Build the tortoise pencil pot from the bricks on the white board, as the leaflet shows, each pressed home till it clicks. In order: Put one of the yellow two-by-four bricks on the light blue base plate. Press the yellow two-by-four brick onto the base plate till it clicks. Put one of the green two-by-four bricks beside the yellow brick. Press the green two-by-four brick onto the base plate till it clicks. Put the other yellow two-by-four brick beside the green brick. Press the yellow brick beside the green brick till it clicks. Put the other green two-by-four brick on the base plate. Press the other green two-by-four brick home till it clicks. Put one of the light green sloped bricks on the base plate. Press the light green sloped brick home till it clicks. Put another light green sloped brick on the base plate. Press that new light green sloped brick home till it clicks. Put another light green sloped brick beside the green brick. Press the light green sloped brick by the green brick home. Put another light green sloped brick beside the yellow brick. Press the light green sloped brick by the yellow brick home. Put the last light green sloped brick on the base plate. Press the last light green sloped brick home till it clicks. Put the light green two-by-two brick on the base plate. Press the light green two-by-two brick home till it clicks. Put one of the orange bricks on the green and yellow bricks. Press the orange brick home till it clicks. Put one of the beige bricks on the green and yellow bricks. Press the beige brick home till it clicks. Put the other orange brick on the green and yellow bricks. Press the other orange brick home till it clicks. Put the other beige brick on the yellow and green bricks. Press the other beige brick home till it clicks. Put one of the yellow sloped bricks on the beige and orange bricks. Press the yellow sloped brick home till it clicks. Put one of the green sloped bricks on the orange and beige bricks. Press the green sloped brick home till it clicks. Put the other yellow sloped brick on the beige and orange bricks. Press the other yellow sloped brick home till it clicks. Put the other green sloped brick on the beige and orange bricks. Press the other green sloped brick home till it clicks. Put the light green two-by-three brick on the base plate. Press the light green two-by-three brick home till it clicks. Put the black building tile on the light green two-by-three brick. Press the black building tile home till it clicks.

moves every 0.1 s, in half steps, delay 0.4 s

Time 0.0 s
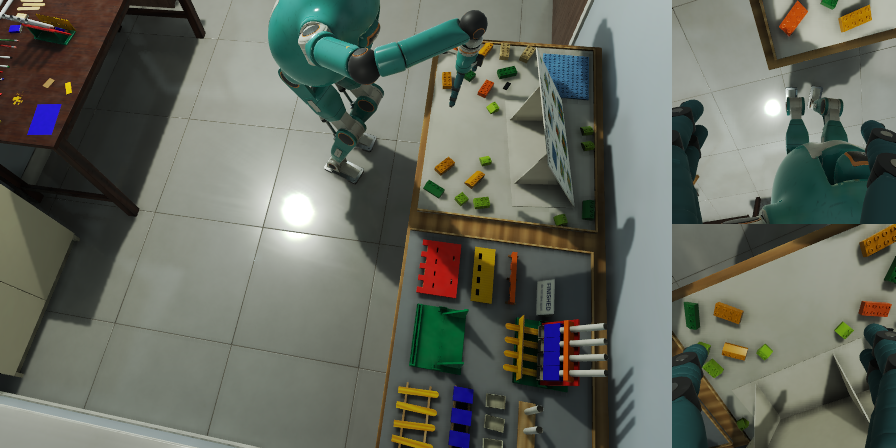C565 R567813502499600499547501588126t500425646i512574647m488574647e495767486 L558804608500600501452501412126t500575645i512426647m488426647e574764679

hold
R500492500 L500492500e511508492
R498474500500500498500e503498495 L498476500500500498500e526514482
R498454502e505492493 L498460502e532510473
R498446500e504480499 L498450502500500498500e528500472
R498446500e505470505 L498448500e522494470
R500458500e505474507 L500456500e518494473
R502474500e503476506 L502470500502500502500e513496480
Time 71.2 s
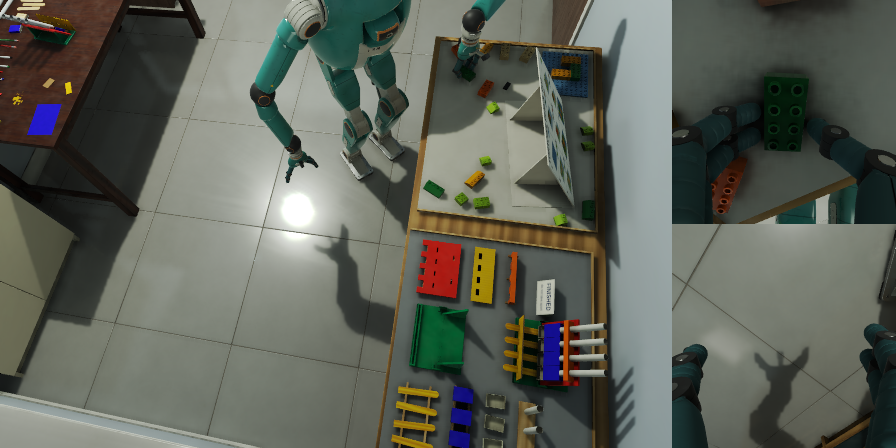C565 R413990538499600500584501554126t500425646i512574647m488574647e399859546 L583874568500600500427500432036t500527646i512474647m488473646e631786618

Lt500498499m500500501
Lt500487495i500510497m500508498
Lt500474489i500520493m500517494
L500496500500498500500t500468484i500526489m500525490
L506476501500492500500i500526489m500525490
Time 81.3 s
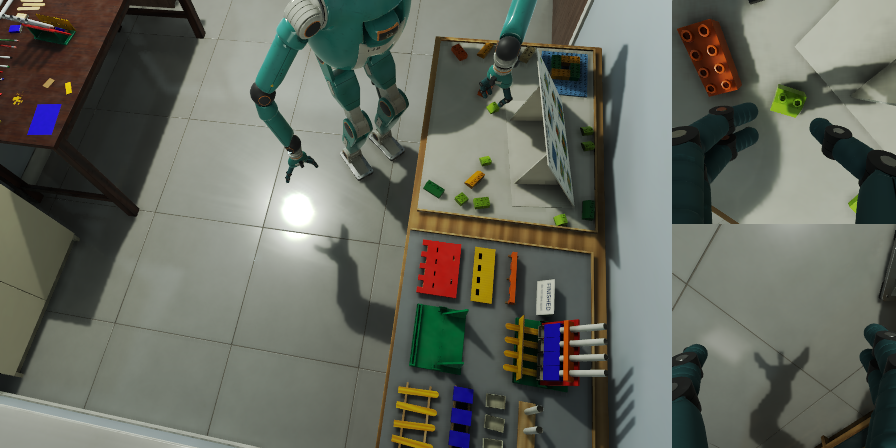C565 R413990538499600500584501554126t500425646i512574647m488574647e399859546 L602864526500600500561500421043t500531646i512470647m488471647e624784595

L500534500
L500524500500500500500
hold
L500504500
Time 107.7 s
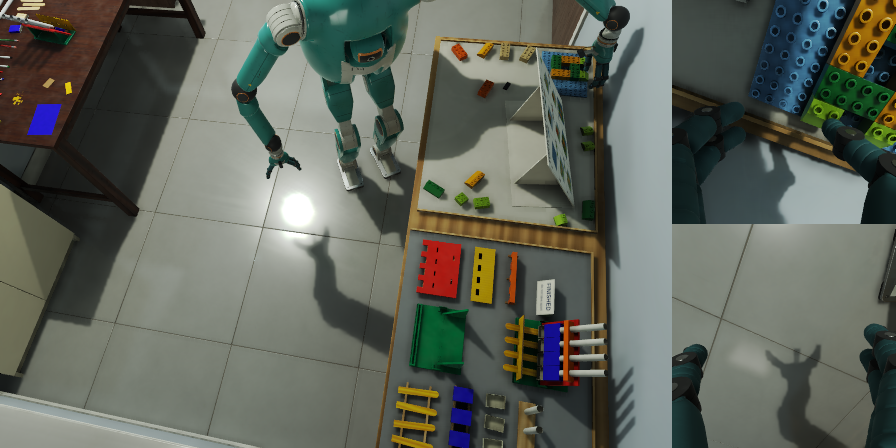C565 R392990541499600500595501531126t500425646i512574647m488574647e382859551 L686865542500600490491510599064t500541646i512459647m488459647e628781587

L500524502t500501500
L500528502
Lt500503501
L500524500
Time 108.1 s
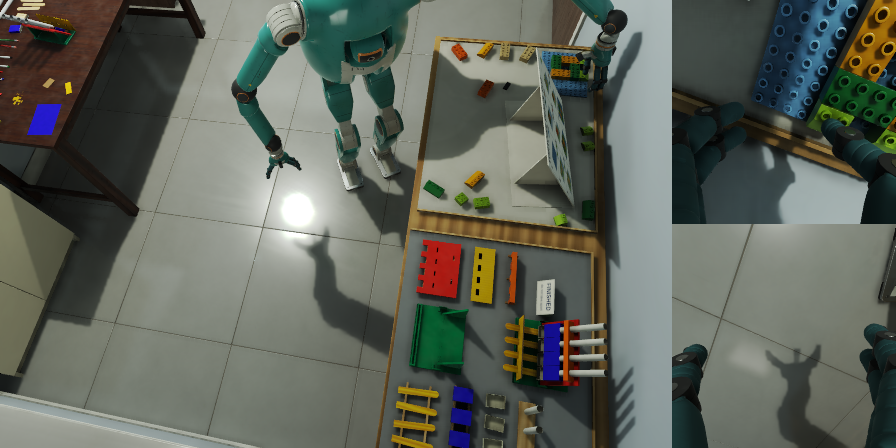C565 R392990541499600500595501531126t500425646i512574647m488574647e382859551 L686868541501599490491510599063t500540645i512459647m488460647e628783587

Lt500505502
Lt500506502
L500520500
L500508500t500507503
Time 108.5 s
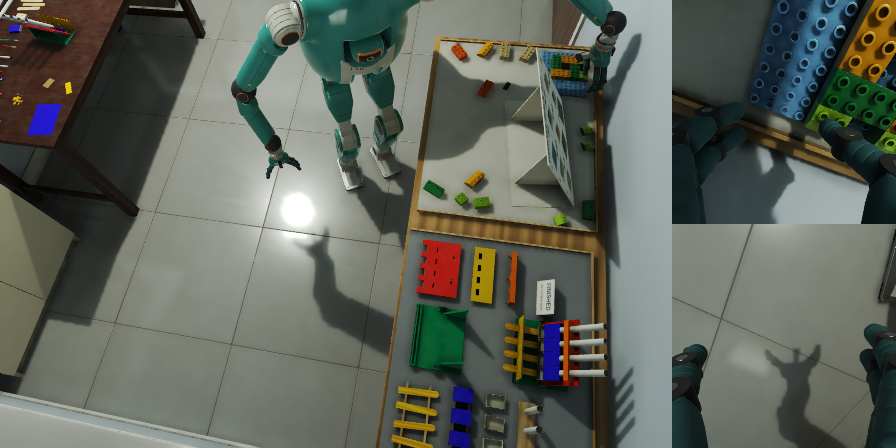C565 R392991541499600500595501531126t500425646i512574647m488574647e382859551 L686869542501600491490509599061t500538644i512459647m488460647e628784585

L500492498
L500474500t500507502
L500460502
L498470502t500499499
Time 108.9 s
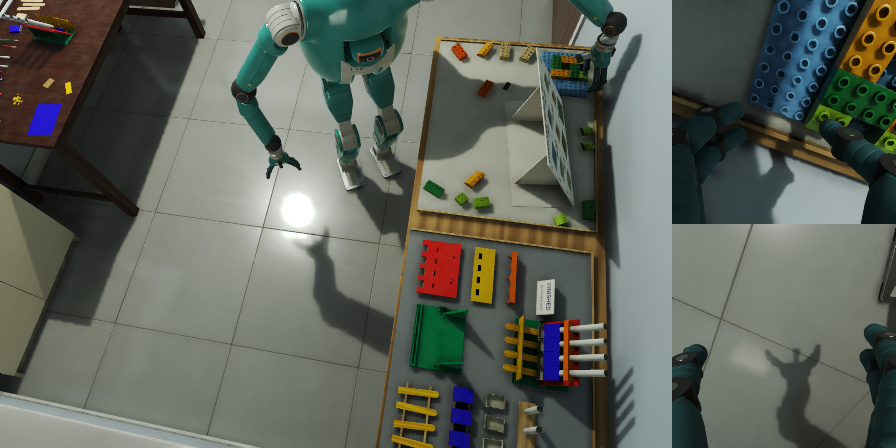C565 R392991541499600500595500531126t500425646i512574647m488574647e382859551 L686869541501600492490508599062t500539644i512459647m488460647e628784585

Lt500497499
Lt500496499
hold
B501500500
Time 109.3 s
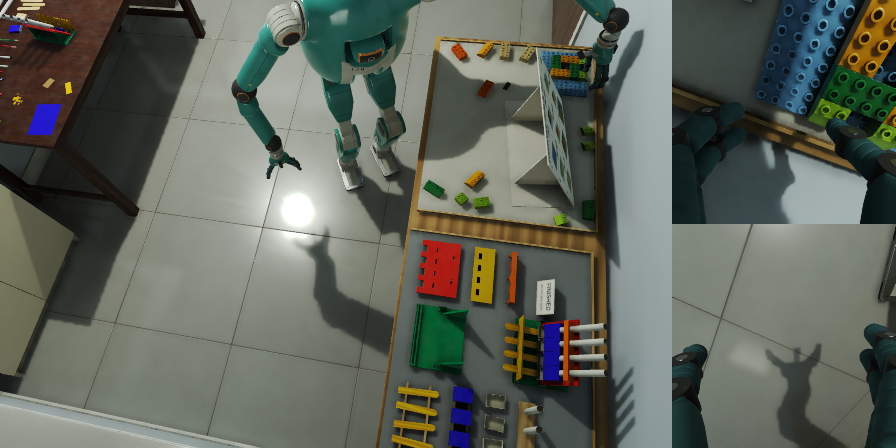C565 R392990541499600500595501531126t500425646i512574647m488574647e382859551 L687864541501600490491510599068t500545647i512459647m488460647e628781588

B508496500
B520488500
B534480499
B543475499
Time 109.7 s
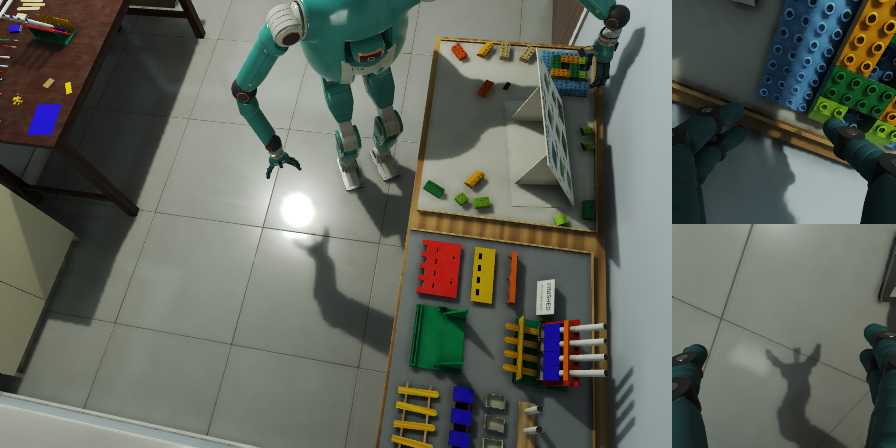C565 R392990541499600500595501531126t500425646i512574647m488574647e382859551 L686863541501599490491510599065t500542646i512459647m488460647e628781588

B546474499
B542476499
B532481499
B517490499
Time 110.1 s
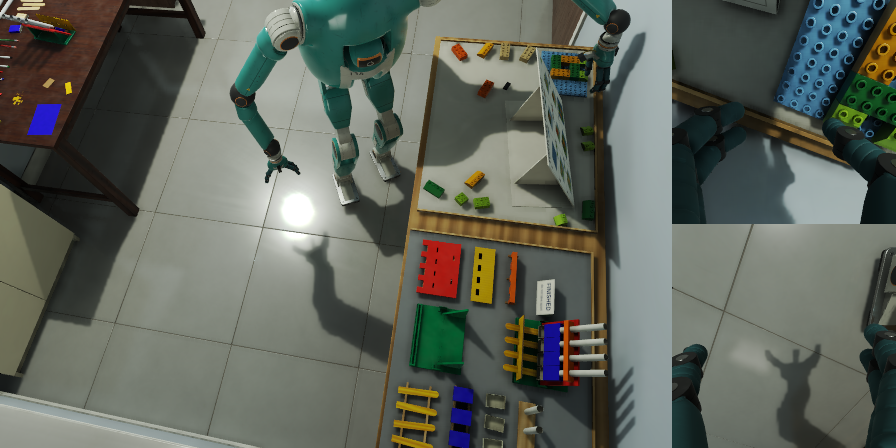C565 R390990532499600500595501531126t500425646i512574647m488574647e380859543 L685863533501599489491511599065t500541646i512459647m488460647e626780579

hold
hold
hold
hold
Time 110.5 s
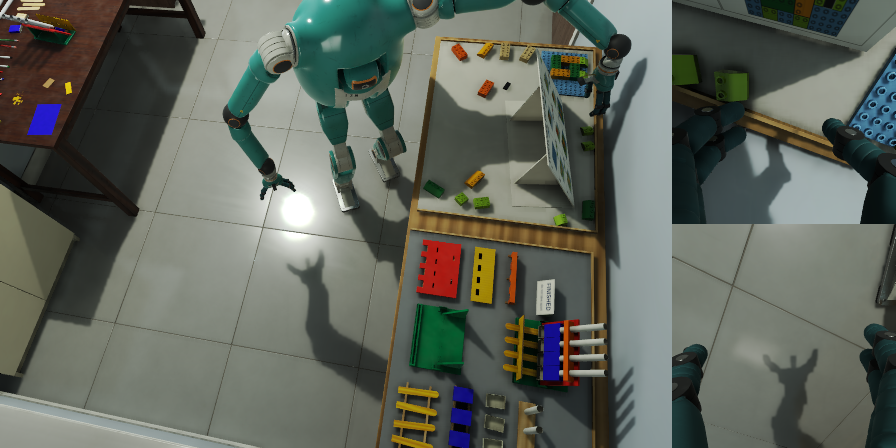C565 R386990512499600501595501531126t500425646i512574647m488574647e376859523 L680863511501600490491510599065t500541646i512459647m488460647e622781559

hold
hold
hold
L499500492502518500500t500496500i500504500m500504500
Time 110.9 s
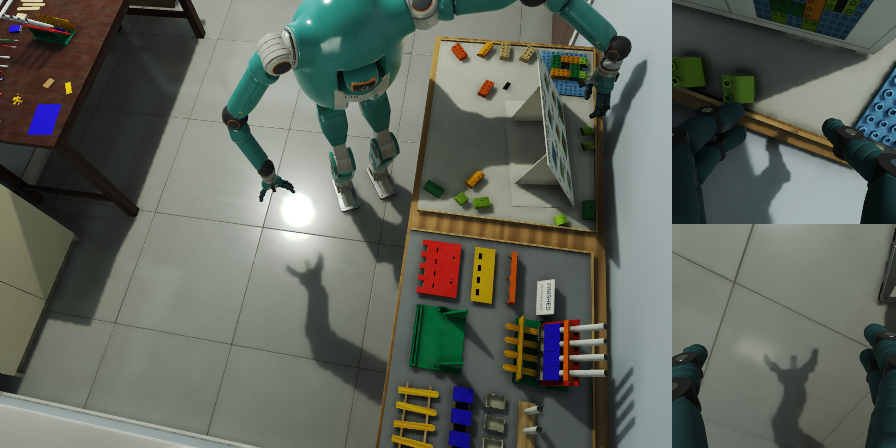C565 R386990512499600500595501531126t500425646i512574647m488574647e375859522 L680863511501599490491510599065t500541646i512459647m488460647e622781558

L498498484506540497500t500489500i500511500m500511500
L497498478507564495500t500492498i500507499m500506499
L497496478507580493500t500498500i500502500m500502500
L497496480509588491500t500497500i500502500m500502500
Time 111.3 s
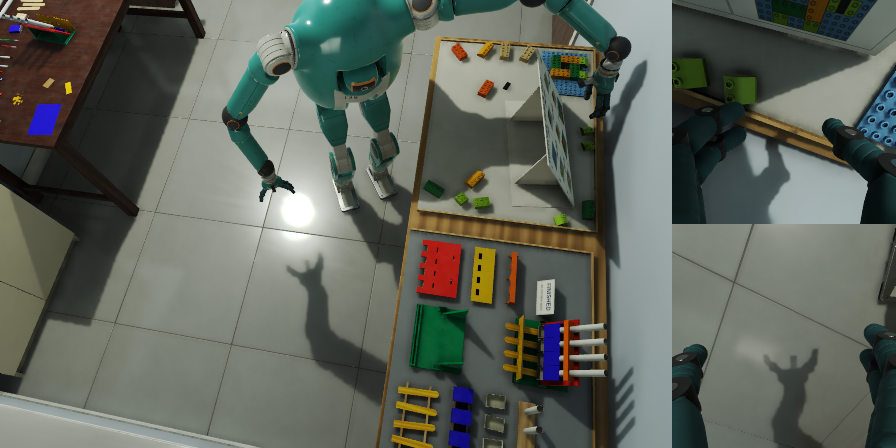C565 R386990511499600500595501531126t500425646i512574647m488574647e375859522 L680863510501599490491510599065t500541646i512459647m488460647e622781558

L495496479509590491500t500485497i500512498m500512498
L495498479506590489500t500497500i500503500m500503500
L495500481502590488500t500491498i500508499m500508499
L497500482500590488500t500506501i500497501m500497501
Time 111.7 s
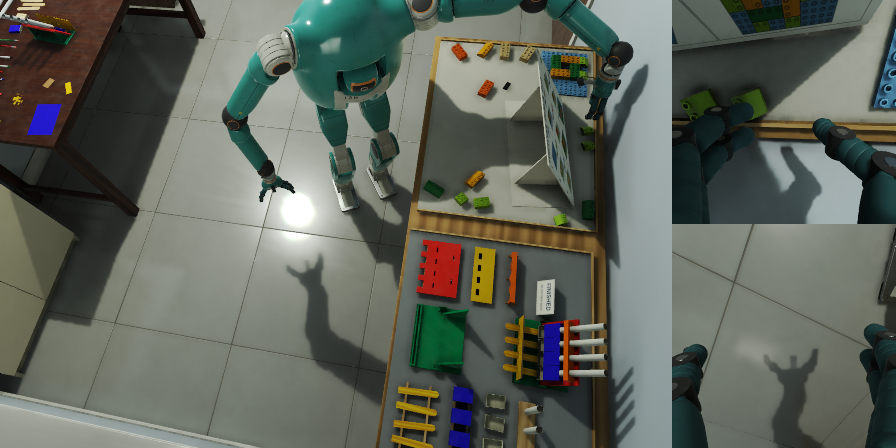C565 R386990511499600500595501531126t500425646i512574647m488574647e375859522 L679862507500600494534506594049t500533645i512467646m488467646e621782553

L497502482500590488500t500504501
L497504482499584490500
L498508484499572490500
L498510488497554492500e502496502
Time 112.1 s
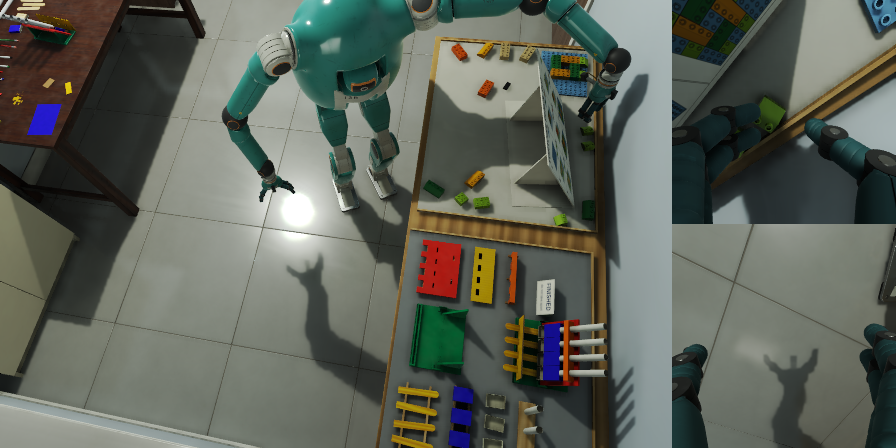C565 R386990511499600500595501531126t500425646i512574647m488574647e375859522 L679862502505600496585497553037t500526645i512473646m488473646e621782552

L499510492497538496500
L499504496498520498500
hold
L500500500
